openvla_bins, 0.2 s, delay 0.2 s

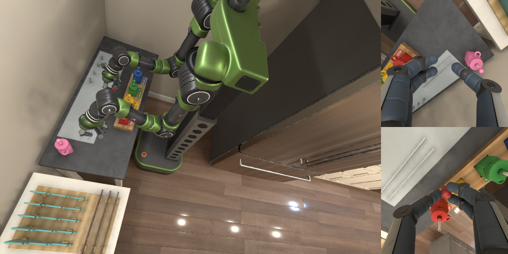R -457 -230 1061, -29 36 89, 68 -57 46, 7, tips 0 -12 145, 12 11 146, -12 12 146. L -435 25 827, -32 41 85, -80 36 -48, 22, tips 0 21 145, 12 -19 146, -12 -19 147. Base. Camera 2012, 33 -40 -85

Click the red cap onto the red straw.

149 159 122 133 121 112 0 128 128 128 128 128 128 128 128 128 128 128 128 128 128 128 45 128 128 128 128 128 128 128 128 128 128 128 128
